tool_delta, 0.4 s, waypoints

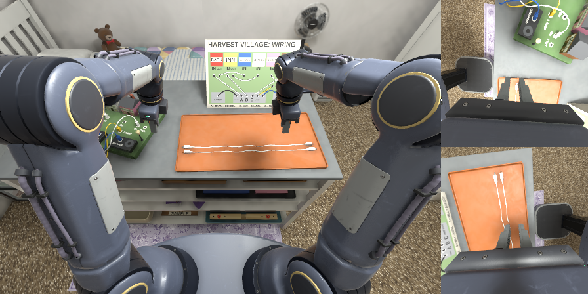R 216 502 446, 17 98 0, -1 0 -100, 18. L -221 501 448, -17 98 1, 0 -1 100, 18. Base. Head 0 54. Camera 697, 0 81 58, 100 0 0

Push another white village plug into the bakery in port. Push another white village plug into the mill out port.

R500500500500500500500 L500500500500500500500 B490442501
